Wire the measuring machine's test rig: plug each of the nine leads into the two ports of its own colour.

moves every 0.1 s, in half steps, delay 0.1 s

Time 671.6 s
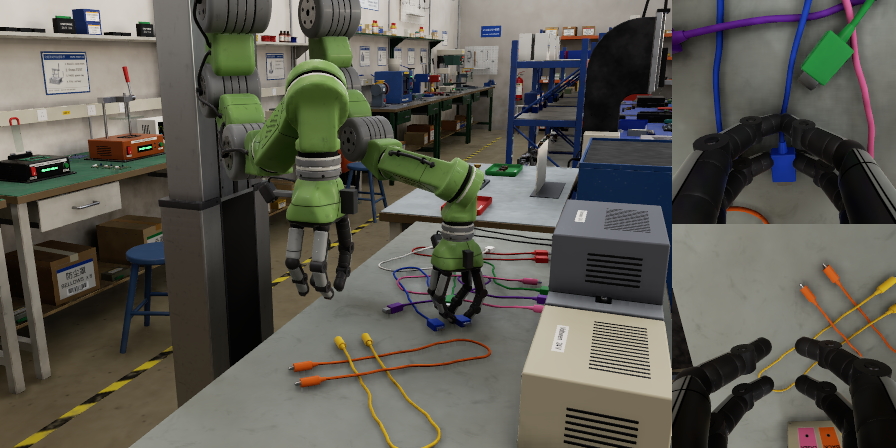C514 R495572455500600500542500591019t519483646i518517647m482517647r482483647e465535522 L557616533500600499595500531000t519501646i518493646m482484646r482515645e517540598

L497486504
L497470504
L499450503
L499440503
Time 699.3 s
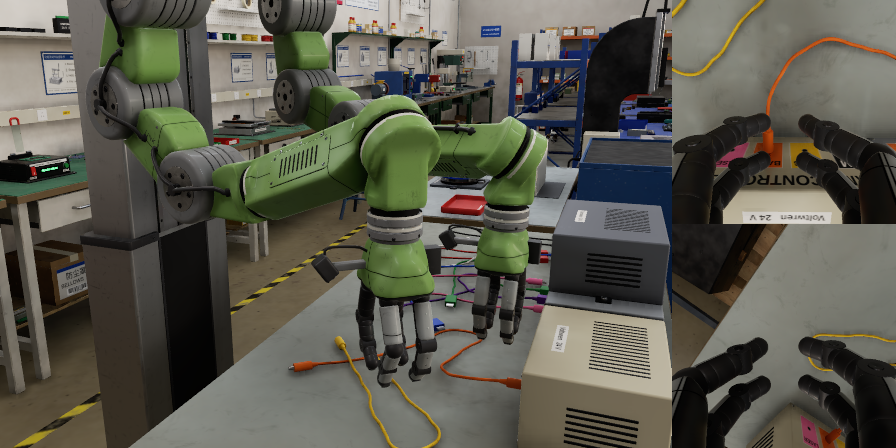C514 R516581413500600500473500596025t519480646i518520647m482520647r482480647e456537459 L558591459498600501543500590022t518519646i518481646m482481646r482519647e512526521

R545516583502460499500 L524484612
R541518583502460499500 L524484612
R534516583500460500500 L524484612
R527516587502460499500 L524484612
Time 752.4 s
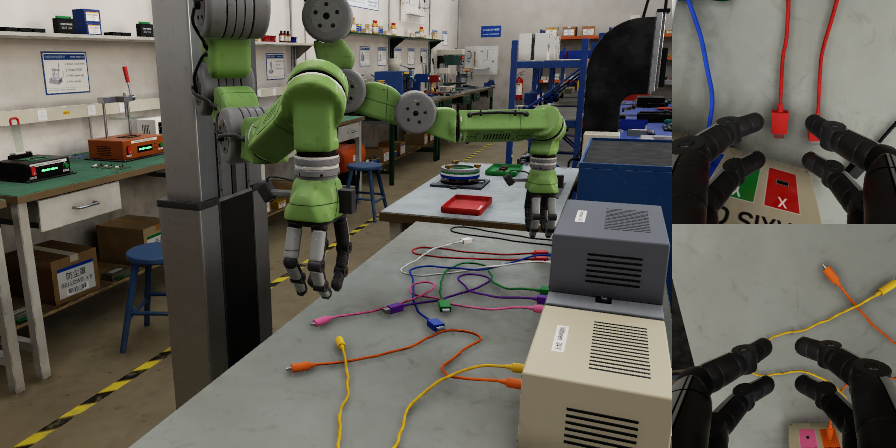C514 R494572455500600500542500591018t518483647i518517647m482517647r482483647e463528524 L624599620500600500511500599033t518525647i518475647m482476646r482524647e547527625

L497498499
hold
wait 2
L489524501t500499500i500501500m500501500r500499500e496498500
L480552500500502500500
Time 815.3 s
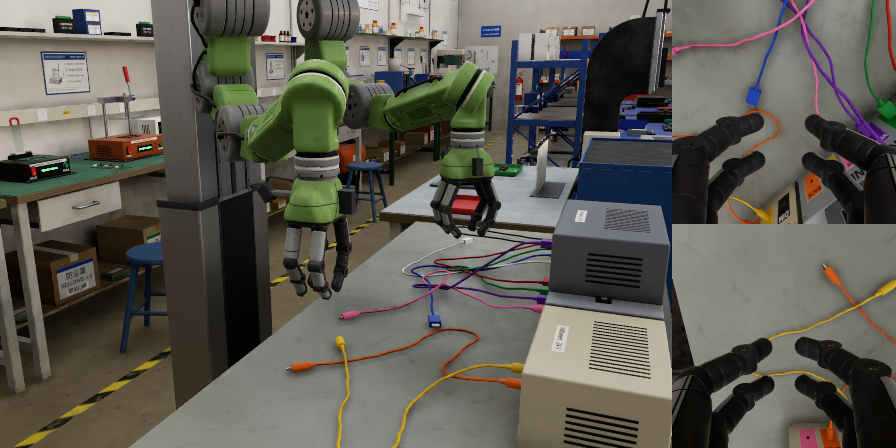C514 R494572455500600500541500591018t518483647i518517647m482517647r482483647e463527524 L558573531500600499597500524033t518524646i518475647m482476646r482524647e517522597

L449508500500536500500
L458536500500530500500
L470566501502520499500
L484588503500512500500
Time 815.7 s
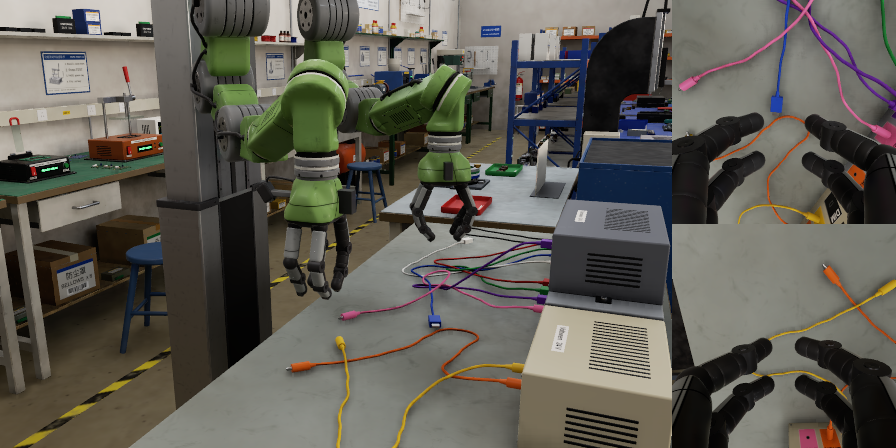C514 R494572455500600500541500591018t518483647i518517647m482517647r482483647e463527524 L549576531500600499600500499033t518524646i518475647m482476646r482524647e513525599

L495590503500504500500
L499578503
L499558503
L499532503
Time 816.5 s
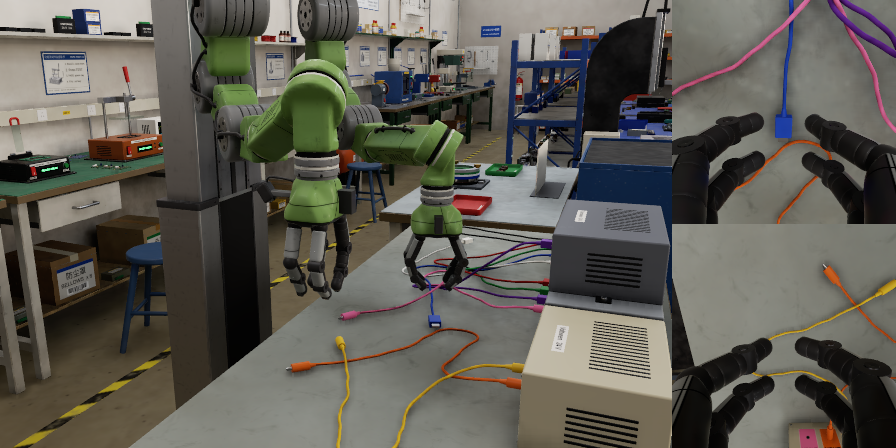C514 R494572455500600500542500591018t518483647i518517647m482517647r482483647e463527524 L547598531500600500600500494033t518524646i518475647m482476646r482524647e512533600

L502552514
L501568517
L501564513
L500554509
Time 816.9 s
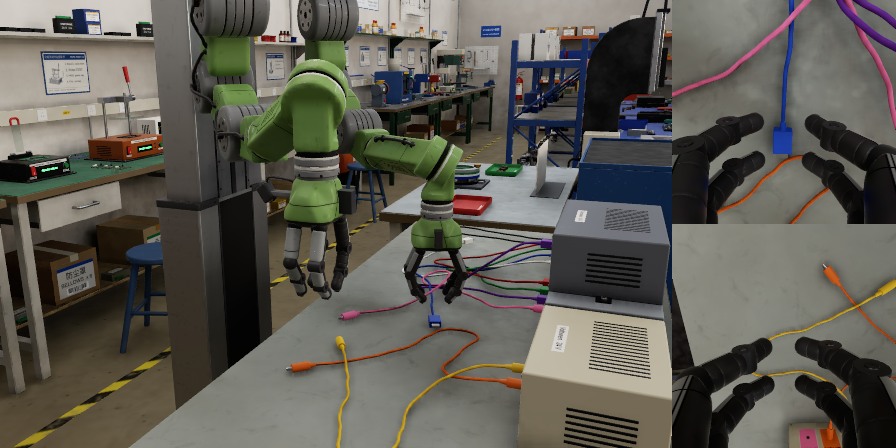C514 R494572455500600500542500591018t518483647i518517647m482517647r482483647e463527524 L547607533500600500600500494033t518524646i518475647m482476646r482524647e512536601

L501540506
L499522503
hold
Lr500501500
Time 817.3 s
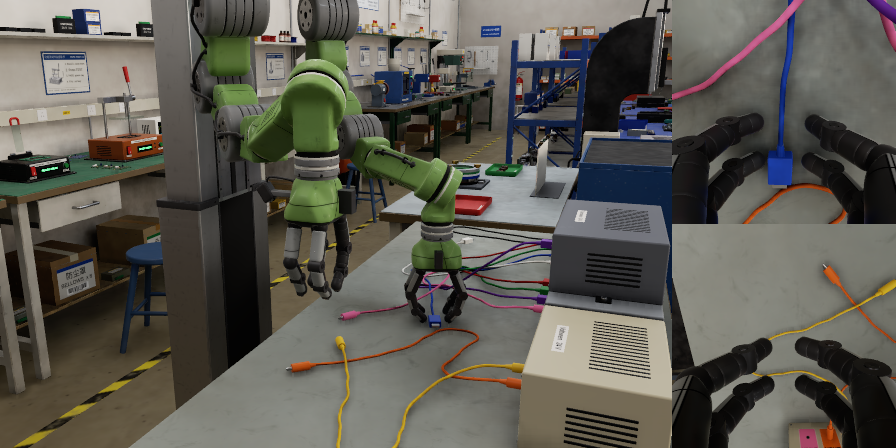C514 R494572455500600500542500591018t518483647i518517647m482517647r482483647e463527524 L547616533500600500600500494033t518524646i518475646m482476646r482524646e512539601

hold
Lt500498500i500502500m500502500r500498500
Lt500496500i500504500m500504500r500496500
Lt500496500
Lt500496500r500496500
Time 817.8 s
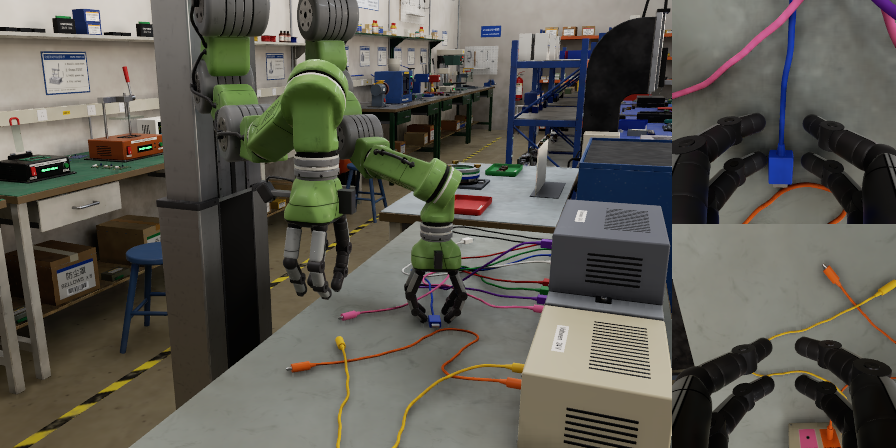C514 R494572455500600500541500591018t518483647i518517647m482517647r482483647e463527524 L547616533500600500600500494030t518523646i518477646m482477646r482523646e512539601

Lt500496501i500504501m500504501r500496501
Lt500496501r500496501
Lt500495500i500504500m500504500r500496500
Lt500494500i500505500m500505500r500494500
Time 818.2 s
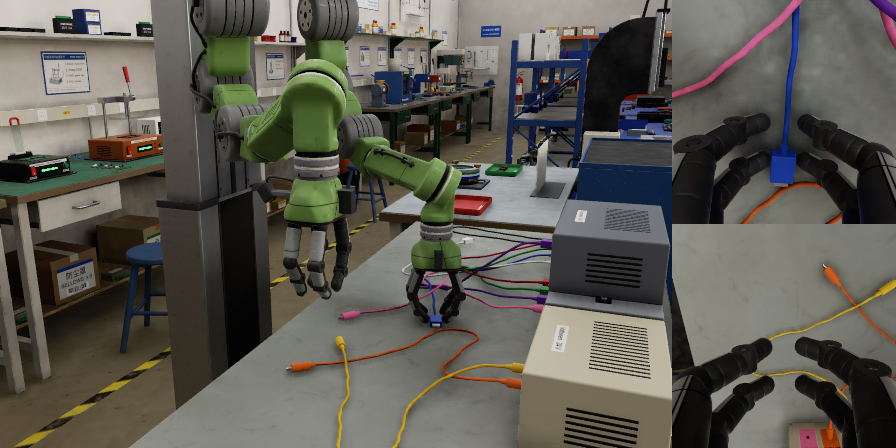C514 R494572455500600500542500591018t518483647i518517647m482517647r482483647e463527524 L547616533501600500600499494021t518518647i518481647m482481647r482519647e512539601

Lt500494500i500505500m500506500r500497500
Lt500494500i500505500m500501500r500499500
Lt500494499i500505500
Lt500494499i500505500m500500499
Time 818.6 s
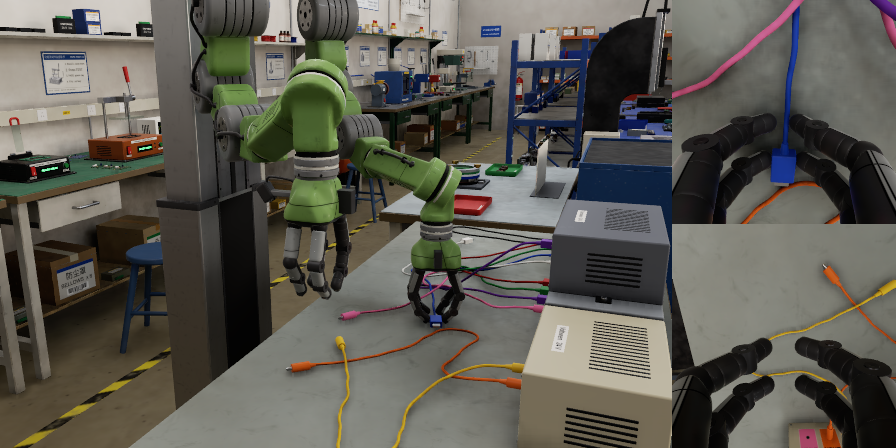C514 R494572455500600500542500591018t518483647i518517647m482517647r482483647e463527524 L547616533501600500600499494008t518511647i518487647m482483647r482518647e512539601

Lt500494500i500505500
Li500505500
Lt500495500i500505500
Li500507499
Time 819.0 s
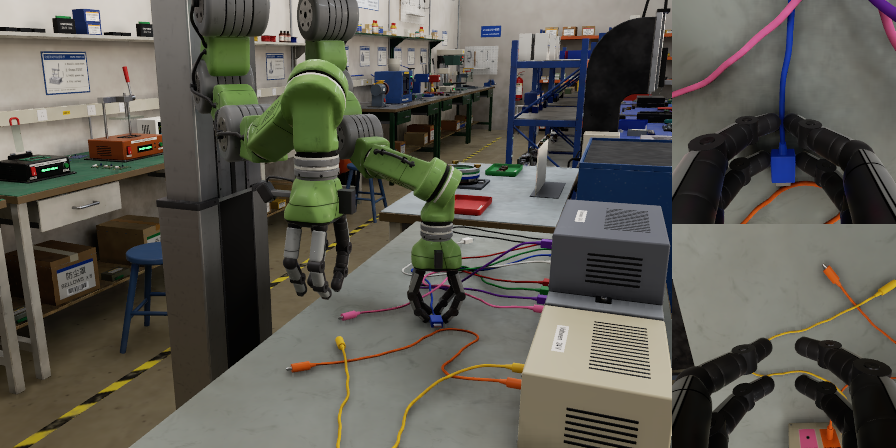C514 R494572455500600500541500591018t518483647i518517647m482517647r482483647e463527524 L547616533501600500600499494001t518507647i518489647m482481647r482518647e512539601

Lt500491496i500512495m500510497r500489496
Lt500479488i500529484m500528488r500471487
Lt500469479i500542470m500541475r500458474
L498506505t500467477i500545466m500543472r500457471
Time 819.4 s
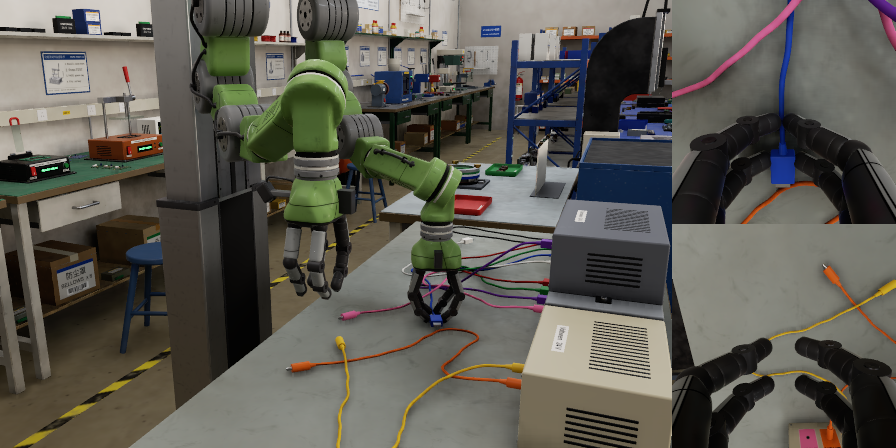C514 R494572455500600500542500591018t518483647i518517647m482517647r482483647e463527524 L547615533501600500600499494000t518506648i518490648m482483646r482516646e512538600

hold
Li500544467
L496502506r500458472
L496488506
L498470505
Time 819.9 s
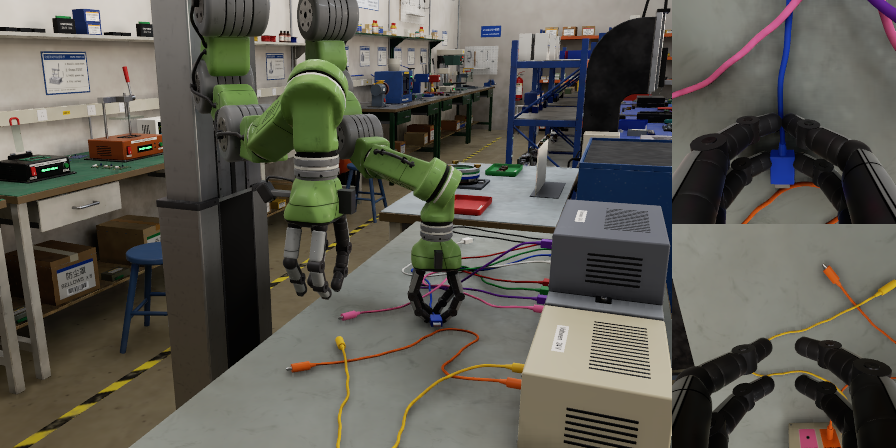C514 R494572455500600500542500591018t518483647i518517647m482517647r482483647e463527524 L547616533501600500600499494000t518505647i518490647m482484646r482515646e512539601

L498448501498500501500
L499440503
L499446503
L499460503
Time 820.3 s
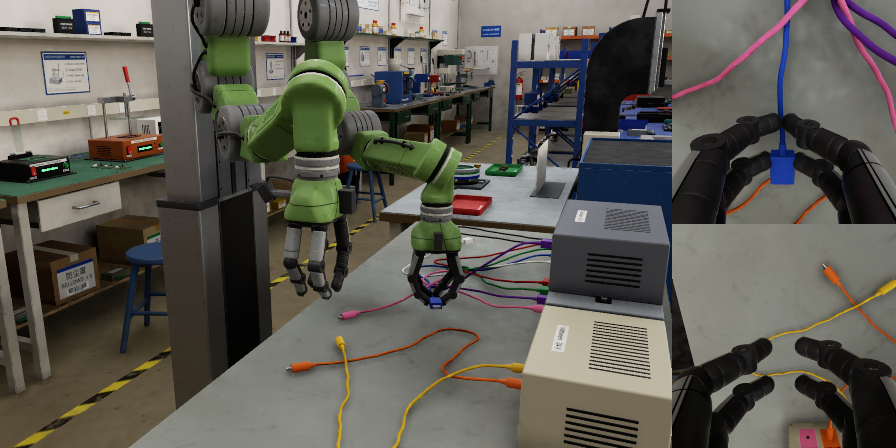C514 R494572455500600500541500591018t518483647i518517647m482517647r482483647e463527524 L547605534500600499600500494000t518505647i518490647m482484646r482515646e511537602

L498478501
L500492500
hold
hold
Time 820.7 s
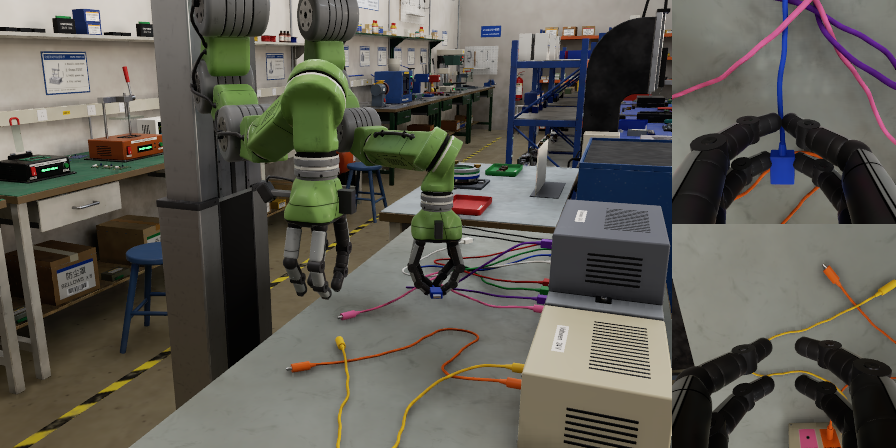C514 R494572455500600500542500591018t518483647i518517647m482517647r482483647e463527524 L547602533500600500600500494000t519505647i518490647m482484646r482515646e511535602

hold
L499468503
L499434503
Re500498500 L499404503e501478497
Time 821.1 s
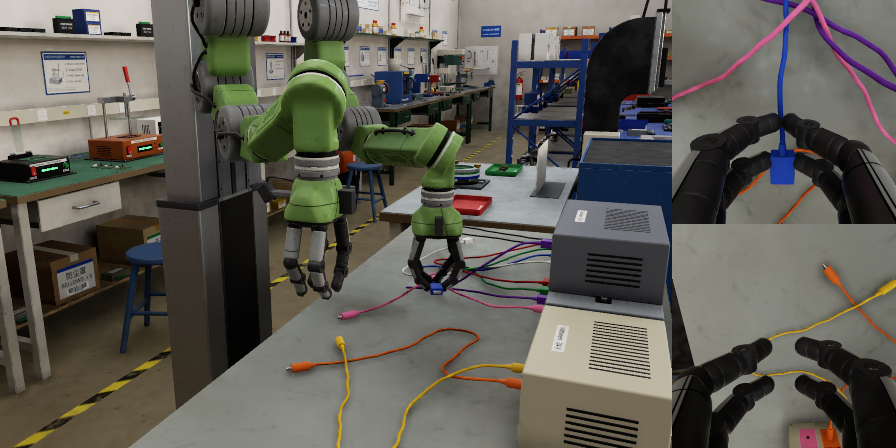C514 R494572455500600500542500591018t518483647i518517647m482517647r482483647e463527524 L547598533500600500600500494000t519505647i518490647m482484646r482515646e511534602

L501394506
L513398514501490502500
L528416527503480501500
L542450538503470501500
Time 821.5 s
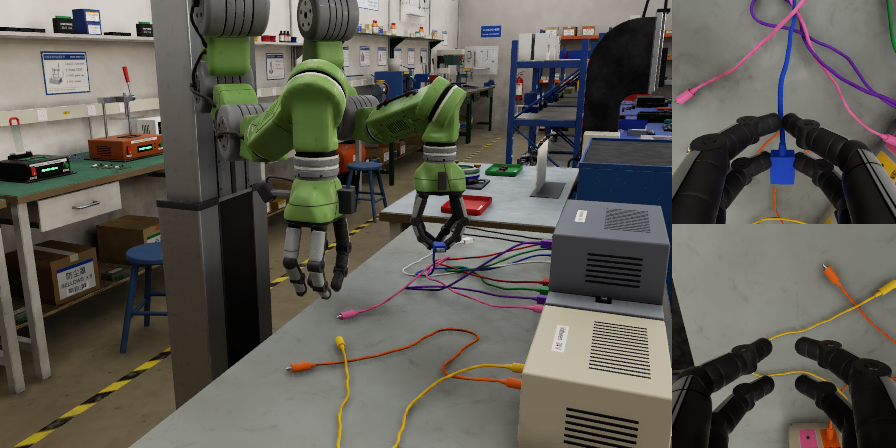C514 R494572455500600500542500591018t518483647i518517647m482517647r482483647e463527524 L549578535500600499600500499000t519505647i518490647m482484646r482515646e512528602

L551482547503462501500
L557498551501458502500
L557500551501460502500
L555498552502460499500
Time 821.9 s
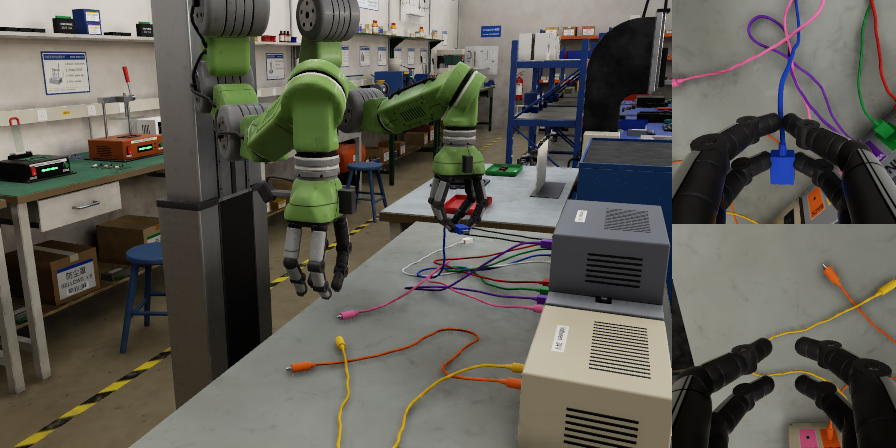C514 R494572455500600500541500591018t518483647i518517647m482517647r482483647e463527524 L560574544499600500597501525000t519505647i518490647m482484646r482515646e514525605

L555498552502460499500
L554498550502460499500
L556498549500458500500
L554500550500458500500
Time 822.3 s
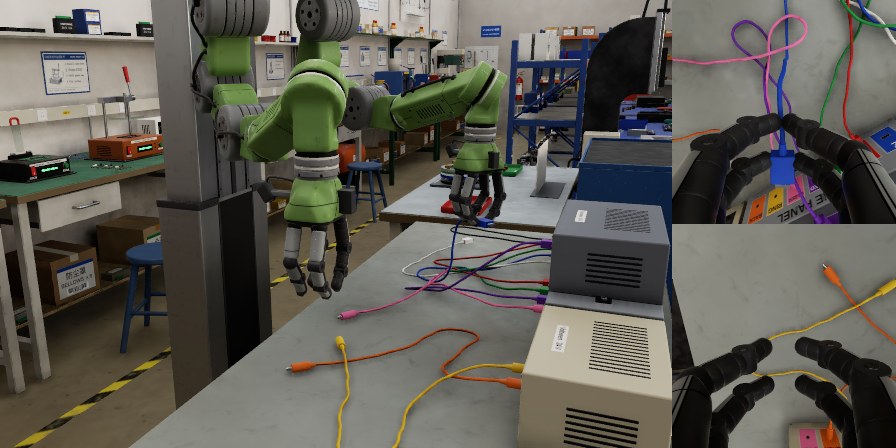C514 R494572455500600500542500591018t518483647i518517647m482517647r482483647e463527524 L571574554499600500586501551000t518505647i518490647m482484646r482515646e518523608

L557500551502460499500
L554500550503460501500
L554498550501460502500
L554498550500460500500
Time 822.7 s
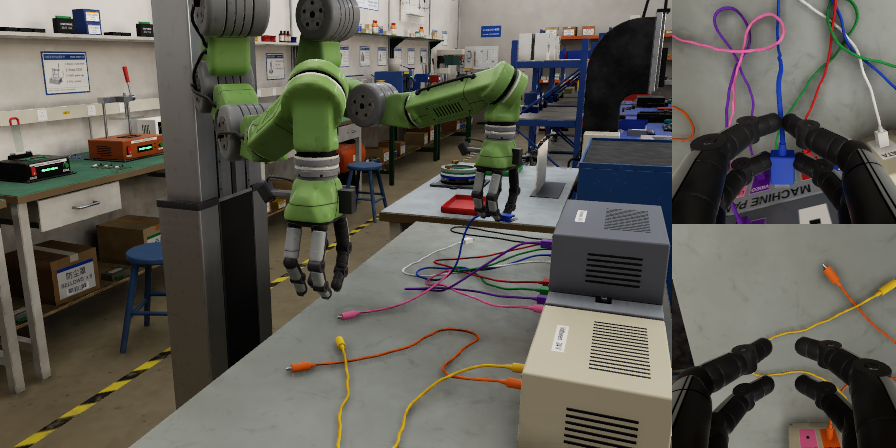C514 R494572455500600500542500591018t518483647i518517647m482517647r482483647e463527524 L583574564497600501567501574000t518505647i518490647m482484646r482515646e522522609

L553502548500462500500
L549524539500468500500
L542548524501476497500
L532566512501486497500
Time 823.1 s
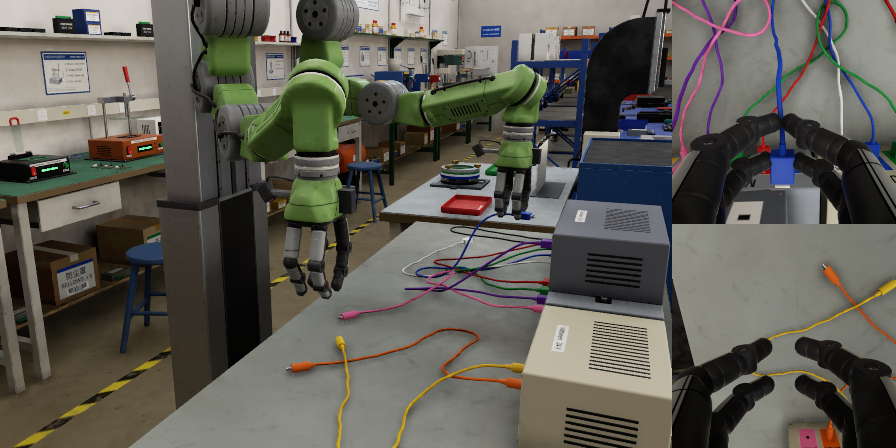C514 R494572455500600500542500591018t518483647i518517647m482517647r482483647e463527524 L594577573496600500546502589000t518505647i518490647m482484646r482515646e528521611

L522572499
L516574492i500539470
L514572491
L514572493
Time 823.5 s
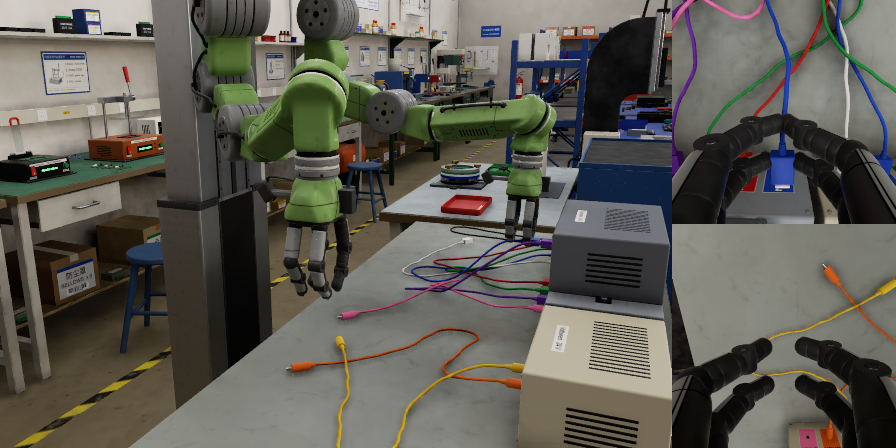C514 R494572455500600500542500591018t518483647i518517647m482517647r482483647e463527524 L599592572497600500542501591000t518502646i518494645m482484646r482515646e532526610

L514572493
L518558492
L522538490
L514518493
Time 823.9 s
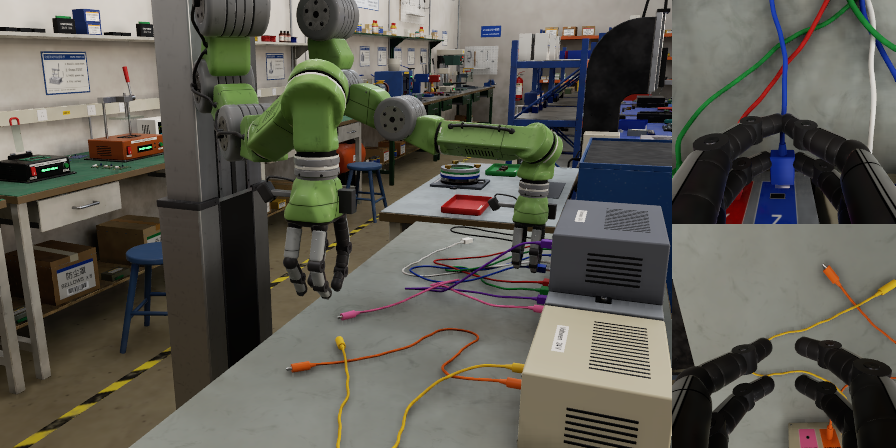C514 R494572455500600500542500591018t518483647i518517647m482517647r482483647e463527524 L603605571497600500542501591000t518502646i518494645m482484646r482515646e537529607

hold
hold
hold
hold
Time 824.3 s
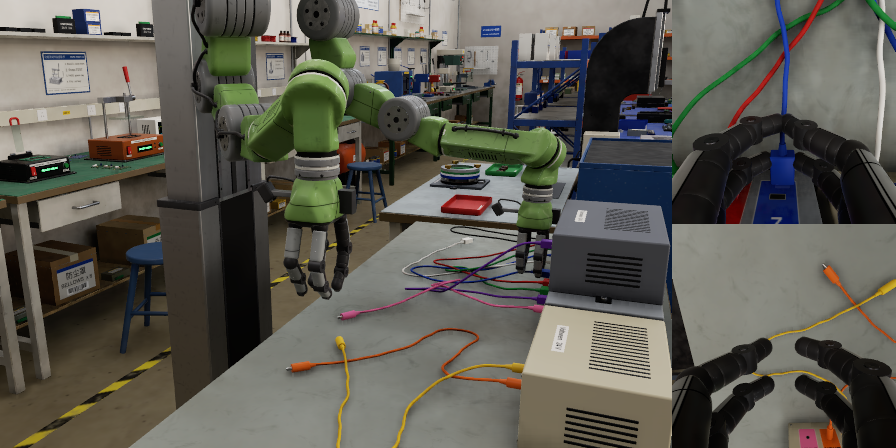C514 R494572455500600500541500591018t518483647i518517647m482517647r482483647e463527524 L604607570497600500543501590000t518502646i518494645m482484646r482515646e539529606

hold
L500500500
L503500496
L506500493
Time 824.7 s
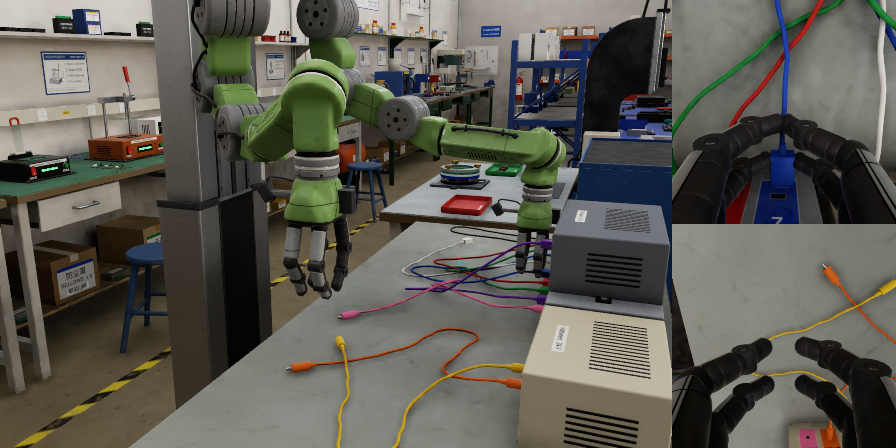C514 R494572455500600500542500591018t518483647i518517647m482517647r482483647e463527524 L604607570498600500543501590000t518503646i518494645m482484646r482515646e539529606

L507500492
L506500493
L508498494
L507500497
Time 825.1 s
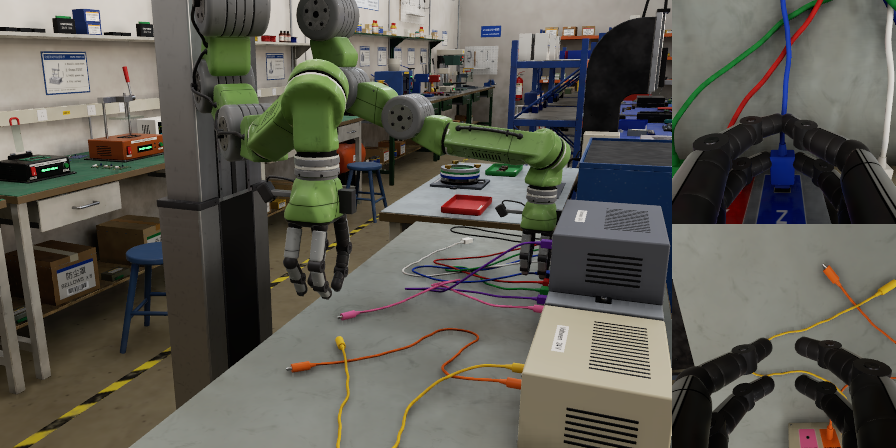C514 R494572455500600500542500591018t518483647i518517647m482517647r482483647e463527524 L606607568498600500543501590000t518503646i518494645m482484646r482515646e541528605

L512498497
L512498497
hold
L507496497
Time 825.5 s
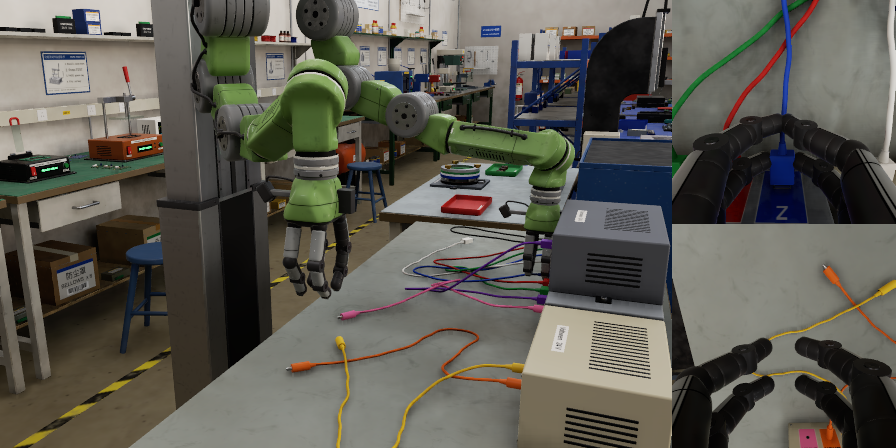C514 R494572455500600500541500591018t518483647i518517647m482517647r482483647e463527524 L607607567497600500543501590000t518503646i518494645m482483646r482514646e543527603

hold
hold
L509496496
L511494495
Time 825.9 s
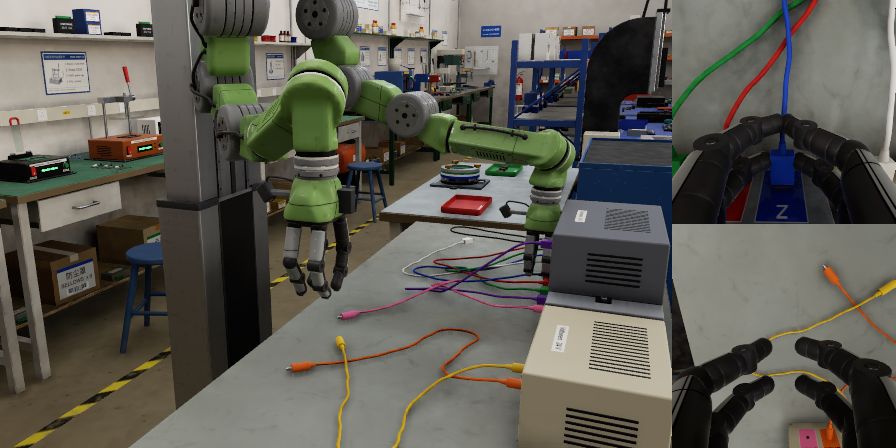C514 R494572455500600500541500591018t518483647i518517647m482517647r482483647e463527524 L607607567497600500543501590000t518503646i518494645m482483646r482515646e544527603

L516494492
L520494491
L520492491
hold
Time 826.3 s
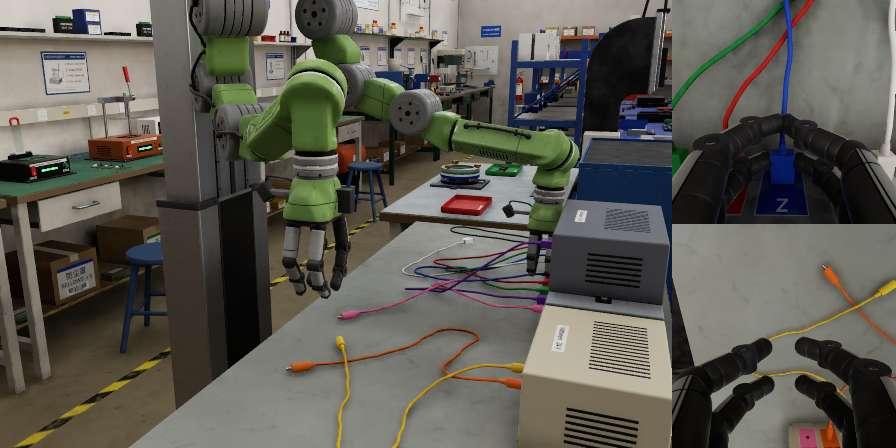C514 R494572456500600500541500591018t518483647i518517647m482517647r482483647e463527524 L609607566497600501543501590000t518503646i518494645m482483646r482515646e546526602

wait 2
L504496498
L496496502
L496496502
L496496502
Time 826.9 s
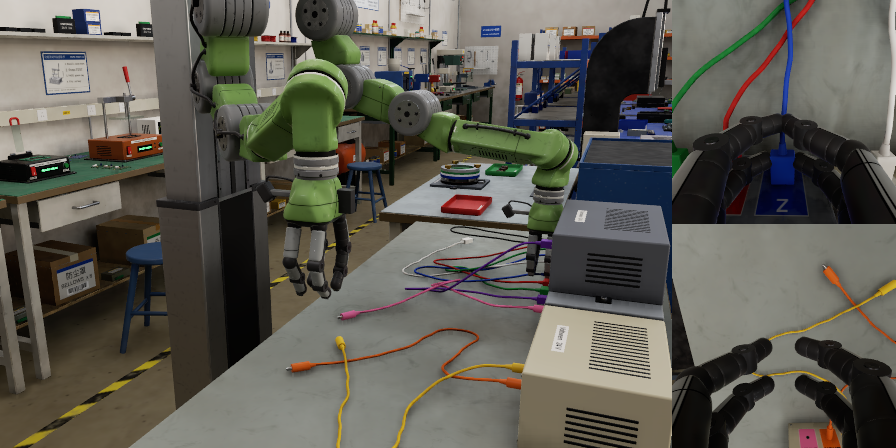C514 R494572455500600500542500591018t518483647i518517647m482517647r482483647e463527524 L609607566497600500543501590000t518503646i518494645m482484646r482515646e545526603

hold
hold
L498496501t500475482i500536474m500539476r500461476
Lt500491493i500518489m500524489r500477489
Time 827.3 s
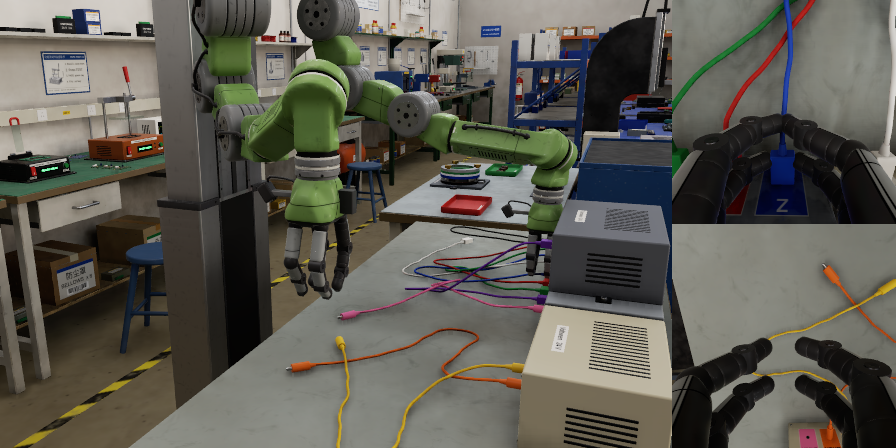C514 R494572455500600500542500591018t518483647i518517647m482517647r482483647e463527524 L608607567498600500543501590000t518503646i518494645m482484646r482515646e544527603

Lt500511499i500494499m500503498r500498498
Lt500517501i500485502m500495501r500506501
Lt500518501i500483502r500507500
L499496503t500511501m500495500
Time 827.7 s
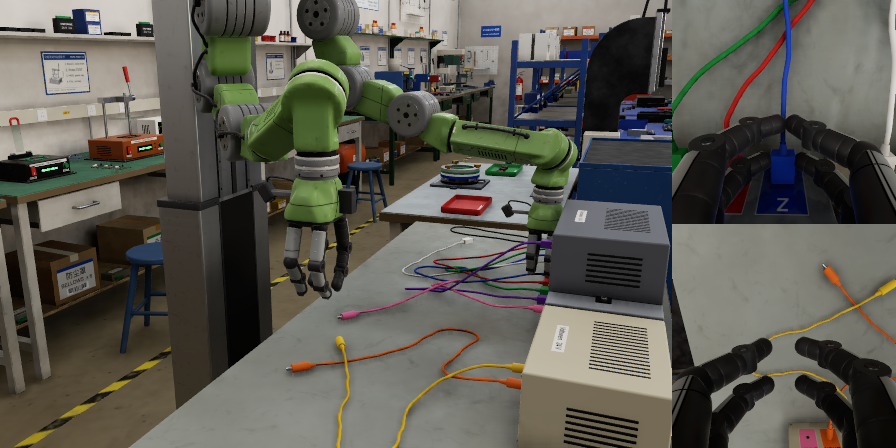C514 R494572455500600500542500591018t518483647i518517647m482517647r482483647e463527524 L608607566498600500543501590004t518511645i518491644m482482646r482517646e544527603

L495480504t500503500i500495500m500498500r500503500
L494460505i500499500
L492438506r500499500
L493422503m500501500
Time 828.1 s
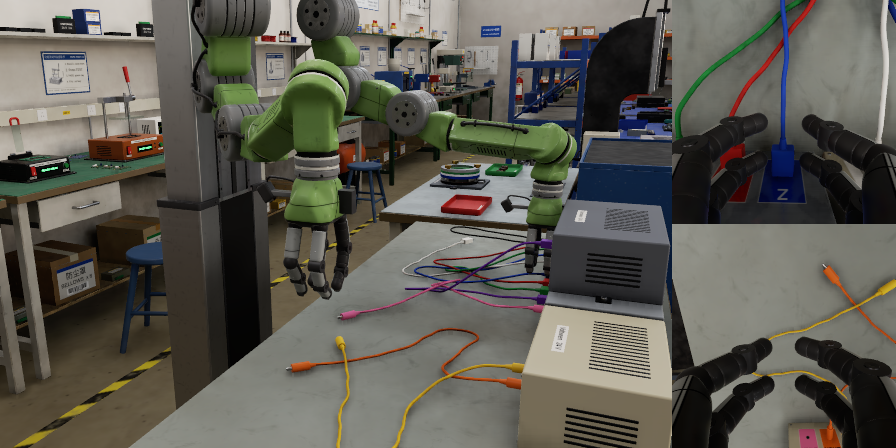C514 R494572455500600500542500591018t518483647i518517647m482517647r482483647e463527524 L608604567498600500543501590027t518522646i518479646m482478647r482522646e543526604

L495410503
L497404504e500468500
L490406507e496472502
L481414511
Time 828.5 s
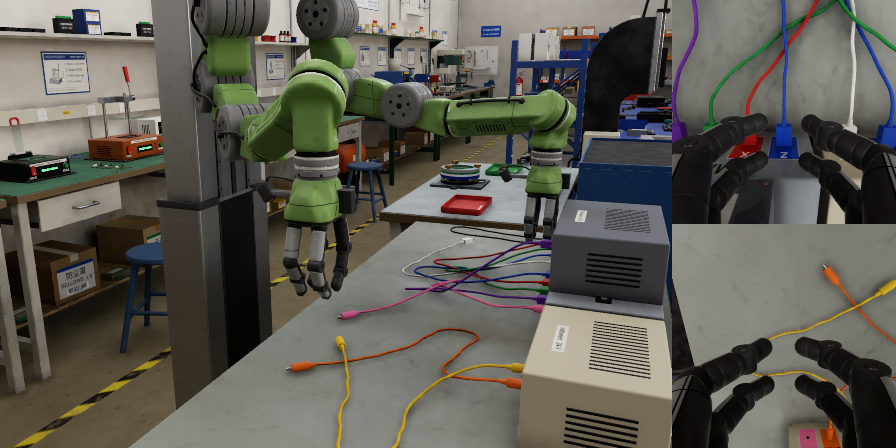C514 R494572455500600500542500591018t518483647i518517647m482517647r482483647e463527524 L607585567498600500543501590026t518521646i518479646m482479646r482521646e540521605

L468448517
L463478520
L471496514
hold
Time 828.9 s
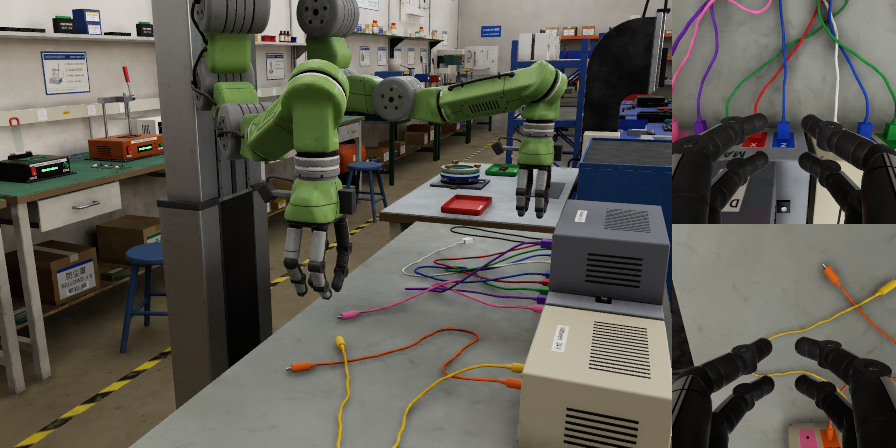C514 R494572455500600500541500591018t518483647i518517647m482517647r482483647e463526524 L602574570498600500543501590026t518521646i518479646m482479646r482521646e535519608

hold
hold
hold
B500499500
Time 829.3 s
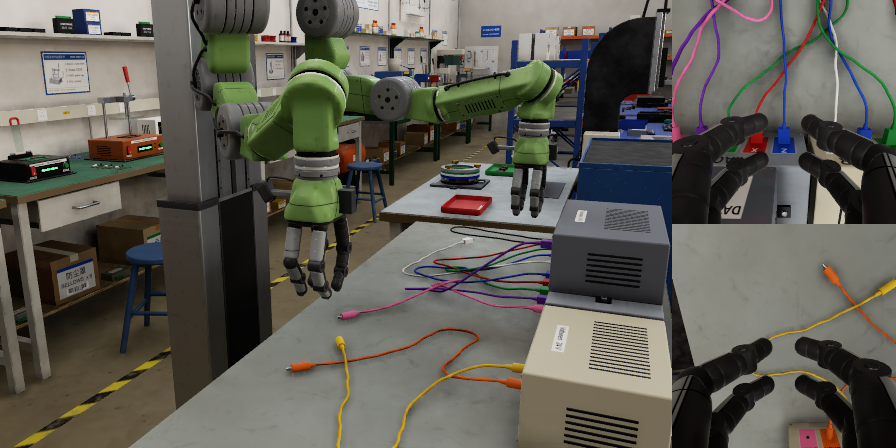C514 R494572455500600500542500591018t518483647i518517647m482517647r482483647e463526524 L600574570498600500543501590026t518521646i518479646m482479646r482521646e535519608

B500493500
B500483500
B501471500
B501460500
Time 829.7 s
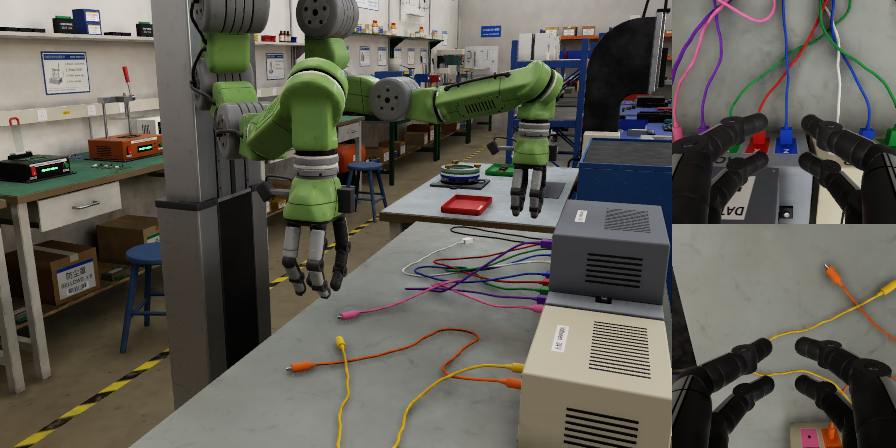C514 R493571454499600499541501591018t518483647i518517647m482517647r482483647e462526521 L600574569497600499543502590026t518521646i518479646m482479646r482521646e533519605

B501451500
B501445500
B501443500
B501444500
